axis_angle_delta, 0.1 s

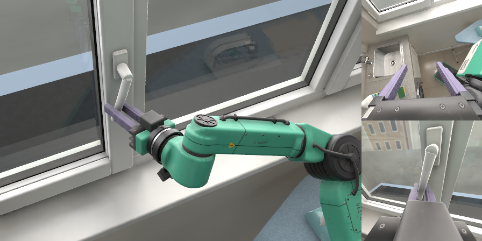R 645 -316 1432, 85 -47 -22, -51 -85 -16, 18. L 285 215 1425, 43 -41 -80, -78 -62 -10, 80. Camera 388 223 2154, 13 -60 -79, -95 -32 8

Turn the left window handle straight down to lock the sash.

right position: -1.5 -1.7 -0.2; rotation: -0.72 0.68 -0.10 9.8; gripper: 0.0
left position: -0.4 -0.3 0.1; rotation: 0.71 -0.70 0.03 0.3
